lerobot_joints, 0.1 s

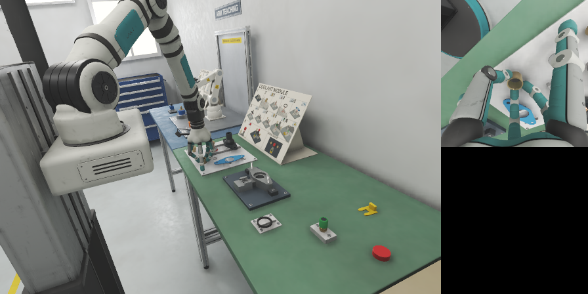R joints -50 52 104 0 23 49, 381 388 22, 0 0 -100, 100 3 0, 26, tips 0 -20 147, 101 -33 139, 13 18 146, -12 17 147, -101 -33 139. Torso joints 831. Base. Camera 161 -628 515, 27 88 -40, 94 -33 -11
{"j1.pos": -50.3, "j2.pos": 51.8, "j3.pos": 104.5, "j4.pos": -0.2, "j5.pos": 23.4, "j6.pos": 48.9, "grip.pos": 16, "thumb_x.pos": 0.0, "thumb_y.pos": -19.9, "thumb_z.pos": 146.6, "index_x.pos": 101.1, "index_y.pos": -33.2, "index_z.pos": 139.1, "middle_x.pos": 12.9, "middle_y.pos": 17.6, "middle_z.pos": 146.4, "ring_x.pos": -12.3, "ring_y.pos": 16.9, "ring_z.pos": 146.6, "little_x.pos": -101.1, "little_y.pos": -33.1, "little_z.pos": 139.1, "t1.pos": 830.6, "forward.pos": 0.0, "left.pos": 0.0, "turn_left.pos": 0.0}

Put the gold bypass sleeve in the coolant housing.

{"j1.pos": -49.6, "j2.pos": 50.4, "j3.pos": 105.8, "j4.pos": -0.1, "j5.pos": 23.3, "j6.pos": 48.1, "grip.pos": 7, "thumb_x.pos": 0.0, "thumb_y.pos": -13.5, "thumb_z.pos": 143.9, "index_x.pos": 100.7, "index_y.pos": -32.7, "index_z.pos": 138.9, "middle_x.pos": 9.8, "middle_y.pos": 13.4, "middle_z.pos": 144.3, "ring_x.pos": -8.7, "ring_y.pos": 12.4, "ring_z.pos": 144.2, "little_x.pos": -100.7, "little_y.pos": -32.7, "little_z.pos": 138.9, "t1.pos": 830.6, "forward.pos": -0.1, "left.pos": 0.1, "turn_left.pos": 0.0}
